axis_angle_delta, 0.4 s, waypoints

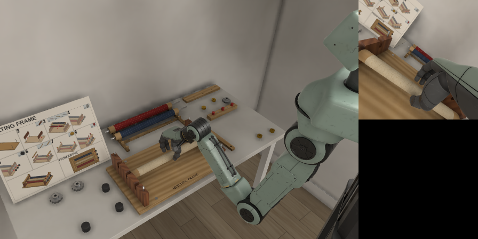R 583 -79 907, 7 -2 -100, 95 -32 7, 44, tips 19 25 148, 31 88 150, 8 88 150, -14 49 78. Base. Camera 55 718 1871, 41 -66 -63, -83 -55 4

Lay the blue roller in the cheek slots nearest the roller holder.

position: 2.9 -2.1 2.9; rotation: -0.47 -0.88 -0.01 2.1; gripper: 4.4; thumb: 0.0 0.1 0.0; index: 0.0 0.0 0.0; middle: 0.0 0.0 0.0; ring: 0.0 -0.1 0.2
base: 0.0 0.0 0.0
